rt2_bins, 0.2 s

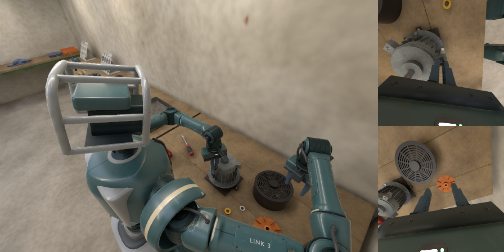R 476 -361 253, 0 1 -100, -16 -99 -1, 50. L 373 -40 181, 1 -1 -100, -88 47 -1, 9. Base. Camera -29 -423 869, 46 64 -61, 76 -64 -10

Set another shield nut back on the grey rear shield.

0 128 128 128 128 128 128 140 128 128 126 128 128 128 255 128 128 128
